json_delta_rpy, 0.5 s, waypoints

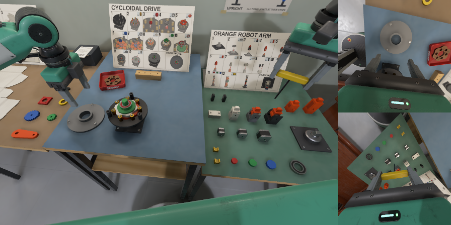R 408 -375 238, 1 1 -100, 67 74 1, 71. L 539 238 138, 0 -1 -100, 97 -24 0, 78. Base. Camera 130 -11 486, 63 -9 -77, -14 -99 0

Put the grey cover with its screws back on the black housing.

{"right": {"position": {"x": 0.1, "y": 0.0, "z": 0.0}, "grip": 0.56}, "left": {"position": {"x": 8.1, "y": 34.3, "z": -68.8}, "rotation": {"roll": 0.3, "pitch": -0.1, "yaw": 0.0}}, "base": {"forward": 0.0, "left": 0.1, "turn_left": 0.0}}
